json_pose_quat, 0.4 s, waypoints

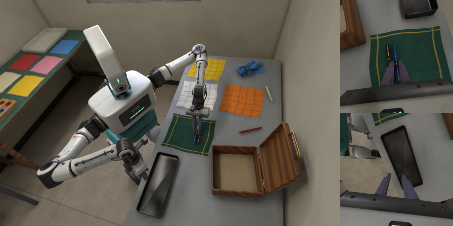R 394 -199 148, 0 0 -100, 100 -6 0, 40. L 381 206 19, 19 -36 -91, -89 -46 0, 17. Base. Camera 841 -277 1052, -52 36 -77, 71 69 -15
{"right": {"position": [0.394, -0.199, 0.148], "rotation": [0.001, 0.727, 0.687, 0.001], "gripper": 0.040}, "left": {"position": [0.381, 0.206, 0.019], "rotation": [0.107, 0.835, -0.509, 0.178], "gripper": 0.017}, "base": [0.000, 0.000, 0.000]}

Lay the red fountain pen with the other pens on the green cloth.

{"left": {"position": [0.380, 0.206, 0.024], "rotation": [0.108, 0.835, -0.509, 0.179]}}
